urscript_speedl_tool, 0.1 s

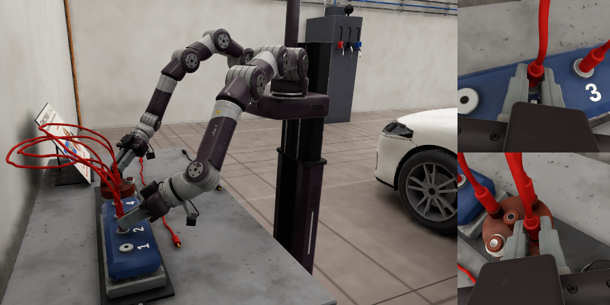R -369 379 1054, -36 54 -76, -90 1 43, 16. L -241 392 715, -84 55 3, 5 2 100, 16. Base. Camera 510, 0 29 96, 100 -2 0

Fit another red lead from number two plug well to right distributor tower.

speedl(in_tool([-0.021, 0.001, 0.016, 0.01, -0.05, 0.00]), a=5) # right
rq_move(254) # right
speedl(in_tool([-0.027, -0.003, 0.014, 0.04, -0.05, -0.01]), a=5) # left
rq_move(255) # left
set_base([0.000, 0.000, 0.00])
